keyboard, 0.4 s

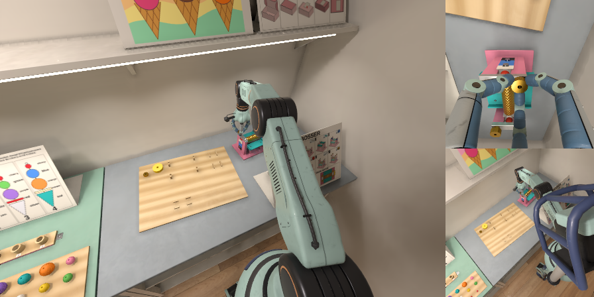R 97 612 715, 0 100 0, 2 0 100, 20, tips 0 -18 146, 15 9 145, -16 9 146. Base. Camera 754, 0 72 69, 100 0 0

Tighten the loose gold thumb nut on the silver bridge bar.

> e46 x15 index 1 1 0
